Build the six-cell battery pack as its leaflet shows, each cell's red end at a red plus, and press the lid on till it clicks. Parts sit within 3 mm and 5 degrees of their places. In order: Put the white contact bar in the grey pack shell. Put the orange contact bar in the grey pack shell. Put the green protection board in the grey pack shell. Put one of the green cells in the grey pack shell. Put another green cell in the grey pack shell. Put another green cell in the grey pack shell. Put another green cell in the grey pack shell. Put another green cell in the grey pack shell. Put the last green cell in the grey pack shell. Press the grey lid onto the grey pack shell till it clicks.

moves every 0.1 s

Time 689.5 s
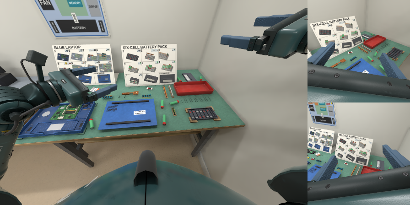C545 R558514334459511590586472543110e622499222 L457547329558516580576525440110e387591247 E497544

hold
B500500497
B500501489
B500502478
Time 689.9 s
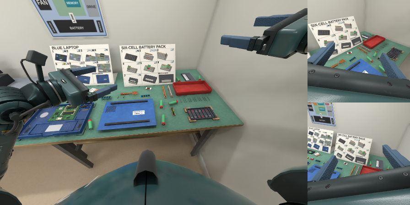C545 R558514334459511590586472543110e622499223 L457547329558516580576525440110e387591246 E497544

B500503467
B499503457
B499504447
B499504438
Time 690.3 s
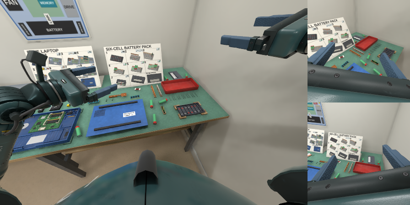C545 R558514334459511590586472543110e622499225 L457547329558516580576525440110e387591244 E497544

B500505431
B500505426
B500506422
B499506419
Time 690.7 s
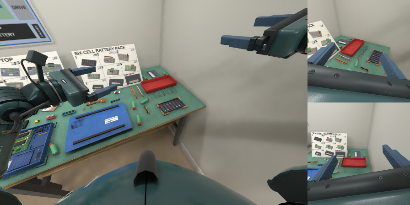C545 R558514334459511590586472543110e622499225 L457547329558516580576525440110e387591243 E497544

B499506417
B499506417
B500506419
B500506423
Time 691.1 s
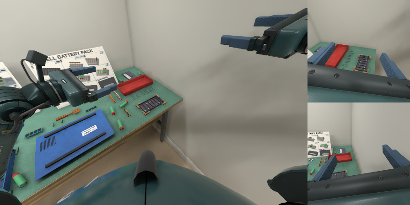C545 R558514334459511590586472543110e622499225 L457547329558516580576525440110e387591244 E497544

B499506429
B499505435
B499504443
B500503452
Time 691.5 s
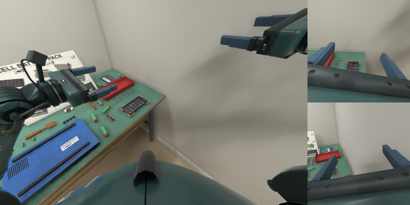C545 R558514334459511590586472543110e622499222 L457547329558516580576525440110e387591247 E497544

B500503462
B500502472
B500501483
hold
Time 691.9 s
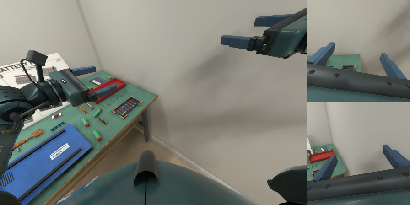C545 R558514334459511590586472543110e622499222 L457547329558516580576525440110e387591247 E497544

hold
hold
hold
hold
Le496496499
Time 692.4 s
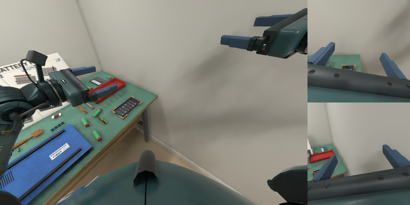C545 R558514334459511590586472543110e622499222 L457547329558516580576525440110e387591247 E497544

Le483482494
Le473468491
Le470460489
Le473459490
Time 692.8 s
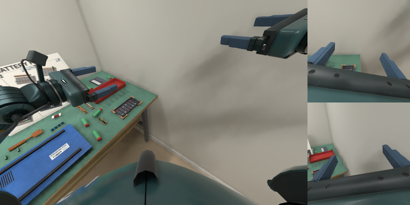C545 R558514334459511590586472543110e622499222 L457547329558516580576525440110e378580244 E497544

Le477459492
Le481460493
Le485464494
Le489467495
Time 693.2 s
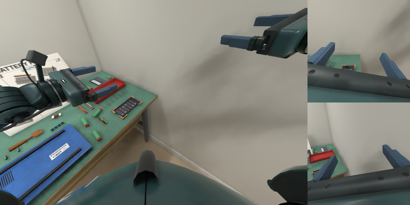C545 R558514334459511590586472543110e622499222 L457547329558516580576525440110e370564241 E497544

Le491471496
Le493474497
Le495478498
hold
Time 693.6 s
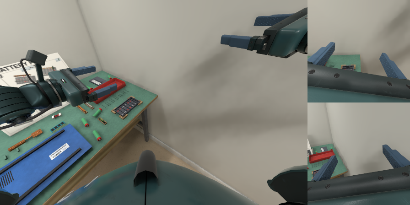C545 R558514334459511590586472543110e622499222 L457547329558516580576525440110e367553239 E497544

L499500500
hold
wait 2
E504500
E522499
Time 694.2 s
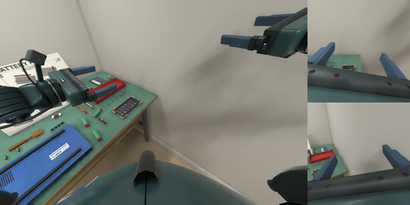C545 R559514334459511590586472543110e621499221 L457547329558516580576525440110e367552239 E497544

E552498
E587497
E617497
E636496
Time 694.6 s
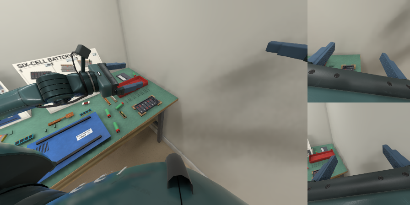C544 R587514313487511598595472516110e615499187 L488547337578516560556525421110e376552277 E514543

E640496
E630496
E605497
E570498
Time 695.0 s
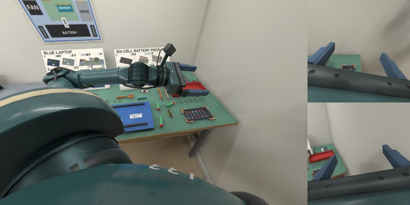C543 R619514254541511591589472464110e576500133 L548548327598516509505525403110e421552335 E546542

hold
hold
hold
hold
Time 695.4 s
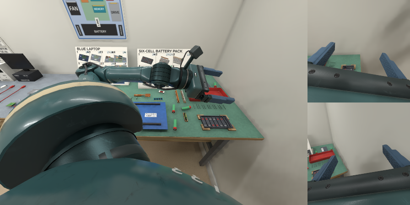C543 R621515239552511585584472453110e563500124 L560548320599516497493525403110e435552345 E553542

hold
hold
L500503504499497501460
L500507510497493502460
L500514519495488503460
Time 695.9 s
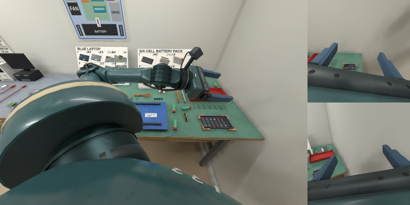C543 R621515239552511585584472452110e563500124 L560550323598518503499522402093e436553345 E553542

L500520528493483504468
L500528538490476505500
L500534546488470507500
L499539552486466508500
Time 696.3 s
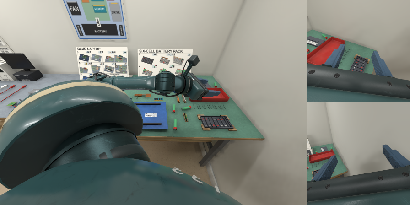C543 R621514239552511585584472452110e563500124 L560561340590528534533508406066e440563344 E553542

L497541553485465508500
L496539550486466508500e535532497
L496536545487468508500e533511504
L495536544487468508500e532497509
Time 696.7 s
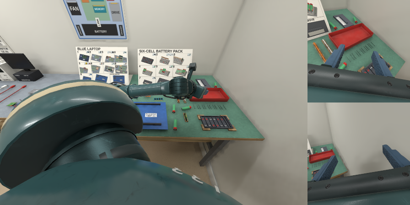C543 R621515239552511585583472452110e563500124 L558577360563546563572497431066e453575344 E553542

L494538548487466508500e536500506
L494540549486465508500e540506502
L494539546486467508500e540500502
L494534539487470507500e535491505
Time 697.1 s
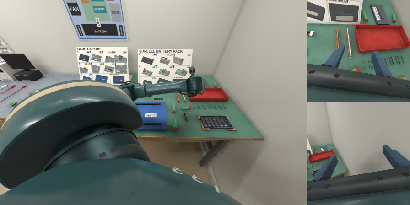C543 R621515239552511585583472452110e563500123 L556594380523565573596496473066e468575346 E553542

L495527531490475506500e530486505
L496519522492482504500e523488504
L498512515495488503500e516491502
L498507509497493502500e509495501
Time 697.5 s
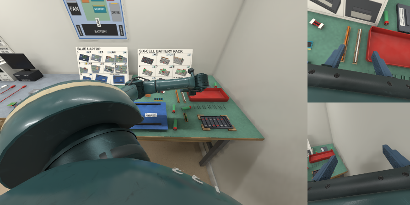C543 R621515239552511585584472452110e563500123 L554600388503572569600500496066e478570347 E553542

L500503503
hold
L500500500
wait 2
L500504504500500500460
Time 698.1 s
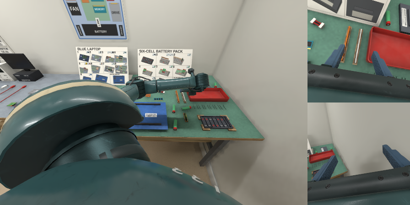C543 R621515239552511585584472452110e563500123 L554601389501573568600500499066e479570347 E553542

L501509508500500500460e499497501
L501516514500500500460e500495502
L501521520500500499467e501498501
L501524521
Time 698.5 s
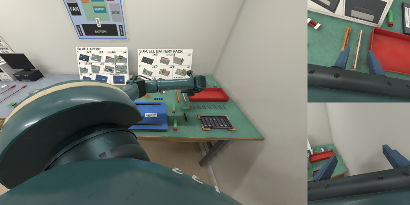C543 R621515239552511585584472452110e563500124 L555607394501573568600500499037e480569348 E553542

L502524519500501500500
L501520512
L500515507e502501499
L500509503e501497501
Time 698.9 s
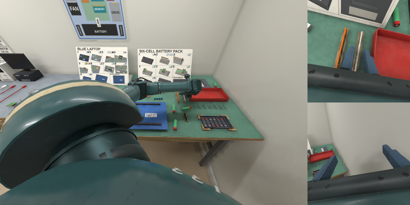C543 R621515239552511585584472452110e563500123 L555615400501573568600500498022e481570347 E553542

L501505501e501497501
Le500497501
L500500500500500500478
hold
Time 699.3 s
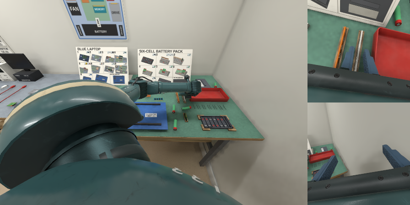C543 R621515239552511585584472452110e563500123 L555617401501573568600500498021e481569347 E553542

hold
hold
hold
hold
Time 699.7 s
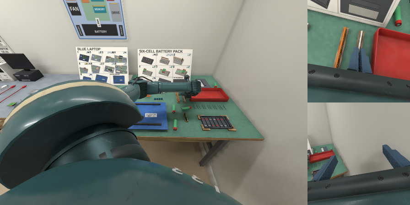C543 R621515239552511585584472452110e563500123 L555617401501573568600500498004e481569347 E553542

hold
hold
L500496500
L500491500
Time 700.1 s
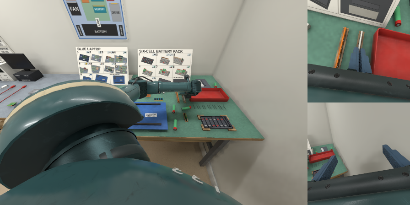C543 R621515239552511585584472452110e563500123 L555616401501573568600500498003e481569347 E553542

L501482499
L503476496500503500500
L508475487500509500500
L514479476500517500500
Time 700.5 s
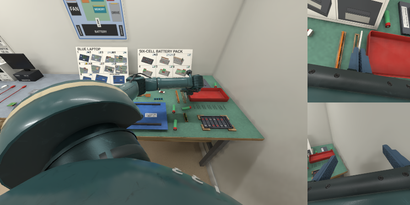C543 R621515239552511585584472452110e563500123 L557607397507573568599500489003e480566349 E553542

L521486461500526500500
L527493450500534500500
L530497442499538500500
L531498439499540500500
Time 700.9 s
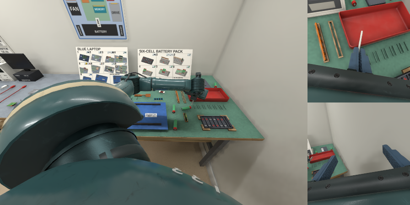C543 R621515239552511585584472453110e563500123 L569604376538573557583500444003e473565350 E553542

L531498438499540499500
L531499437499541499500e499497501
L530499437499541500500e503495502
L528498438499540500500e509496501
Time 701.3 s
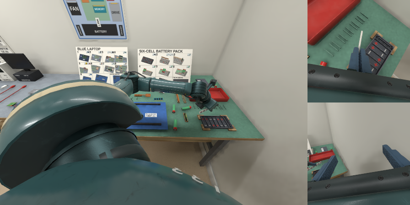C543 R621515239552511585584472452110e563500123 L581603350562574527539500408003e472564350 E553542

L524501443499536499500e512499499
L520505451500530499500e514501498
L514511467500521499500
L509514480499513500500
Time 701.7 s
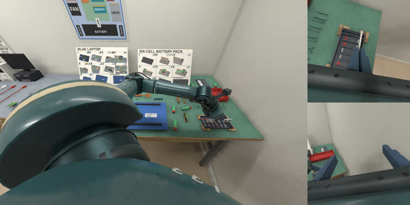C543 R621515239552511585584472452110e563500123 L588605333568573503504501400003e477565350 E553542

L503513492499506500500
L501509497
L500505500
hold
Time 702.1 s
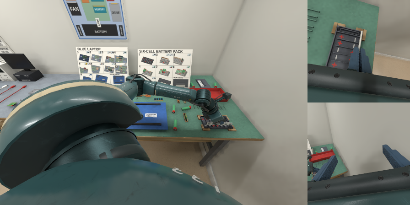C543 R621515239552511585584472452110e563500123 L589610331568573499498500400003e478566349 E553542

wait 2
L500501500
L500503500
L500504499
L500505499
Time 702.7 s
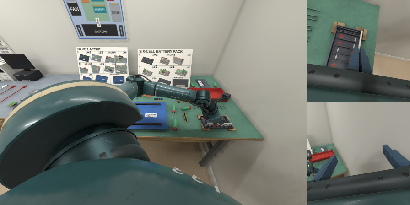C543 R621515239552511585584472452110e563500123 L589611331568573499498500400003e478567349 E553542

L499506499501500500500
L499506500
L500506500
L500506500500500499500
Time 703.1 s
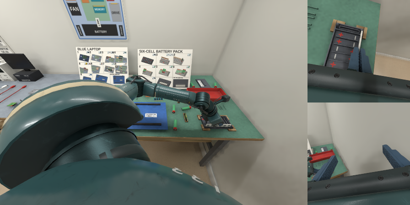C543 R621515239552511585584472452110e563500123 L589613331568573499498501400003e478568348 E553542

L500506500
L500506500
L500506500
L500506500
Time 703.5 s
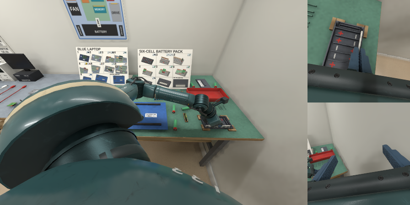C543 R621515239552511585584472452110e563500123 L589615331569572499498501400003e478569348 E553542

L500504500
L500503500
hold
hold
L500501500500500501514
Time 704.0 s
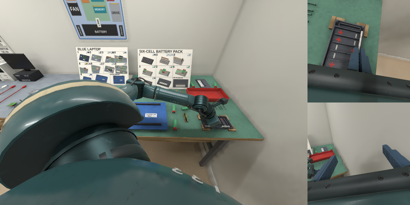C543 R621515239552511585584472452110e563500123 L589616331569572499498501400003e478570348 E553542

L500501500500500501512
L500501500500500500500
hold
L500498500
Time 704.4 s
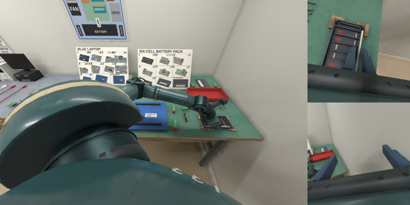C543 R621515239552511585584472452110e563500123 L589617331569573499498501400015e478570348 E553542

L500495500
L499489501500499500500
L497483505500496500500
L491481514500490500529
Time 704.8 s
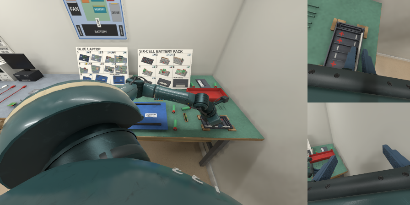C543 R621515239552511585584472452110e563500123 L588613331569573501501501400015e477568348 E553542

L483483527500480500500
L474487539500471501500e480494504
L466492550500463501500e480495503
L460495556500458501500
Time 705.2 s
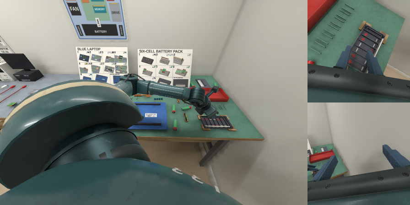C543 R621515239552511585584472452110e563500123 L578607346563573526538501408042e470566350 E553542

L457496558500456500500
L457496557500456500500
L456496557500456501500
L456497554500457501500
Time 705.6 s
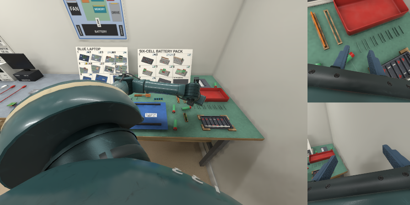C543 R621515239552511585584472452110e563500123 L560605370536573558585500447044e466566349 E553542

L458497549500460501500e505497501
L465498540500466501500
L475498528500476501500
L486499516500486501500
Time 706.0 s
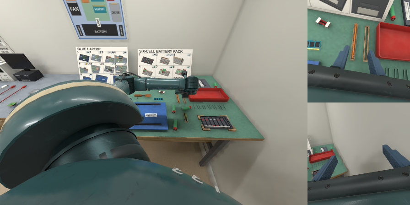C543 R621515239552511585584472452110e563500123 L545604387505573568600500493044e467565350 E553542

L494499507501493500500
hold
L500501500500500500500
L500501500
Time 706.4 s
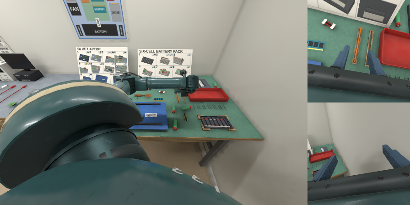C543 R621515239552511585584472452110e563500123 L544603388501573568600500499044e468566350 E553542

hold
hold
L500503504500500500478
L500507508
L500514515
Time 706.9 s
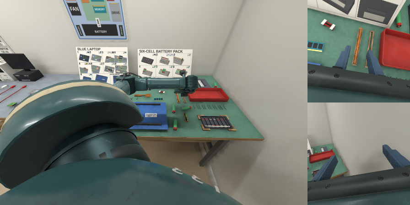C543 R621515239552511585584472452110e563500124 L544604390501573568600500499039e468566350 E553542

L500519521
L501521523
L501520520
L500517512
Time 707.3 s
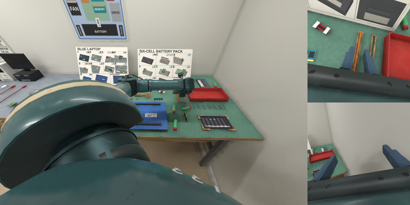C543 R621515239552511585584472452110e563500123 L544612398501573568600500499022e470568349 E553542

L500514507
L500509503
L500505501
hold
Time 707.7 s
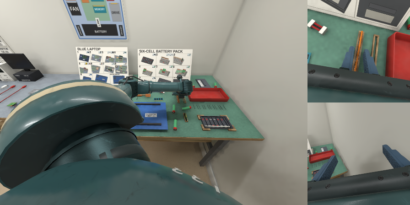C543 R621515239552511585584472452110e563500123 L544617401501573568600500499022e470569348 E553542

L500501500500500501478
hold
hold
hold
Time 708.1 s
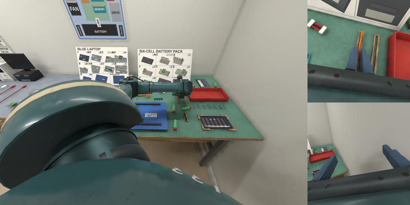C543 R621515239552511585584472452110e563500123 L544617401500573568600501499005e471569348 E553542

hold
hold
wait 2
L500495500
L500490500
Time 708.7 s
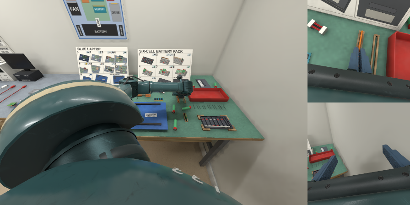C543 R621515239552511585584472452110e563500123 L544617401500573568600501499004e470569348 E553542

L501482500500501500500
L503477497500503499500
L510475490500510499500
L518479482500517500500
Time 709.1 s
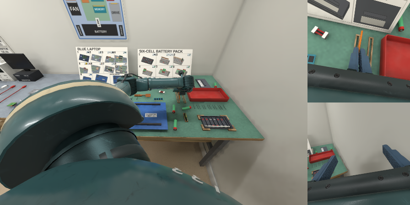C543 R621515239552511585584472452110e563500123 L546608399505573568600500492004e469566349 E553542

L529486471500527500500
L537493462500535500500
L542497455500540500500
L543498452500542500500e497494502
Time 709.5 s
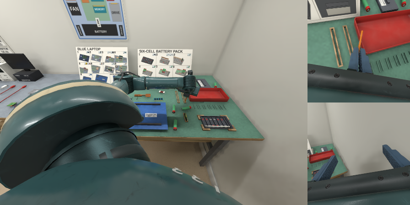C543 R621515239552511585584472452110e563500123 L560604384535573559586501449004e466565350 E553542

L543498451499543499500
L542498450499542499500
L541498449499542499500
L539499451500541499500
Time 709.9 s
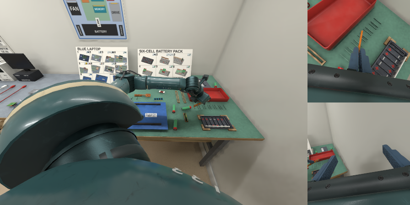C543 R621515239552511585584472452110e563500123 L578603363562573529541501409004e468563350 E553542

L532503459500535499500
L525508467499527499500
L516513479499518499500
L508516489500509500500
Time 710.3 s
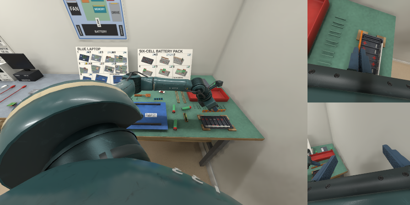C543 R621515239552511585584472452110e563500124 L588606350569572501501500400004e475565350 E553542

L502515496500503500500
L500511499500501500500
hold
hold
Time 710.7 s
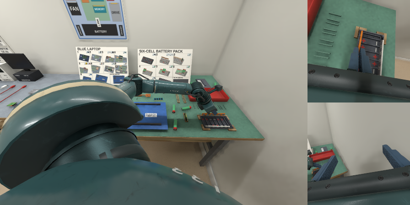C543 R621515239552511585584472452110e563500123 L589611348569573499498500400004e476567349 E553542

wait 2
L500500500
L500501500
L500503500
L500505500
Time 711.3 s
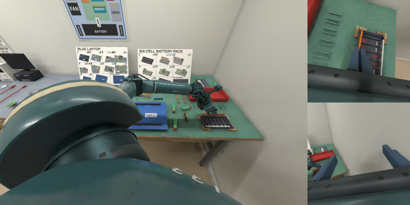C543 R621515239552511585584472452110e563500123 L589612349569573499498500400004e476567349 E553542

L500506499501500500500
L500506499
L500506499
L500506500
